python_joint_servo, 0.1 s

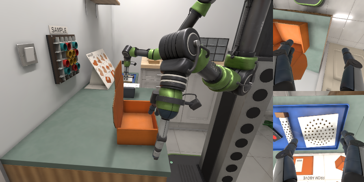R joints 24 22 69 -35 -71 -111, 578 -497 876, 7 1 -100, -8 100 0, 118, tips 0 -67 148, 12 69 148, -12 68 148. L joints 35 -8 126 -16 -96 -124, 374 408 981, 18 -25 -95, -1 97 -25, 126, tips 0 75 145, 12 -74 146, -12 -74 147. Torso joints 720. Base. Camera 415 756 1240, 5 -93 -38, -100 -6 3
right.servo_j([0.412, 0.384, 1.212, -0.609, -1.234, -1.940])
right.gripper.move(0.118)
right.move_thumb(0.000, -0.067, 0.148)
right.move_index(0.012, 0.069, 0.148)
right.move_middle(-0.012, 0.068, 0.148)
left.servo_j([0.607, -0.136, 2.191, -0.284, -1.673, -2.169])
left.gripper.move(0.126)
left.move_thumb(0.000, 0.075, 0.145)
left.move_index(0.012, -0.074, 0.146)
left.move_middle(-0.012, -0.074, 0.147)
torso.move(0.720)
base.move(0.000, 0.000, 0.000)

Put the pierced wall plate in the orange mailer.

right.servo_j([0.413, 0.390, 1.106, -0.633, -1.149, -1.877])
right.gripper.move(0.115)
right.move_thumb(0.000, -0.064, 0.149)
right.move_index(0.012, 0.065, 0.149)
right.move_middle(-0.012, 0.065, 0.149)
left.move_middle(-0.012, -0.074, 0.146)
